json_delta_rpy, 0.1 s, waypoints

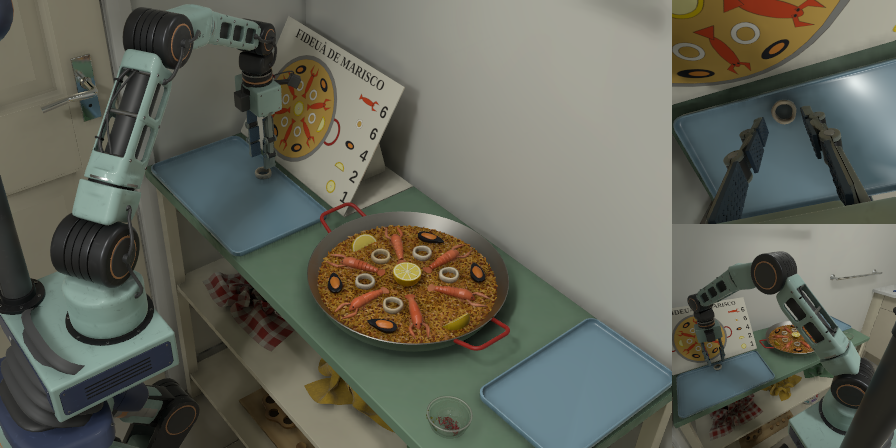R 527 293 844, 0 1 -100, -1 -100 -1, 47. Base. Camera -302 -1101 1898, 47 63 -61, 80 -59 0

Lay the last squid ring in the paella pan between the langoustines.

{"arm": {"position": {"x": -1.0, "y": -0.3, "z": -11.0}, "rotation": {"roll": 0.0, "pitch": 0.0, "yaw": 0.1}, "grip": 0.38}, "base": {"forward": 0.0, "left": 0.3, "turn_left": 0.0}}
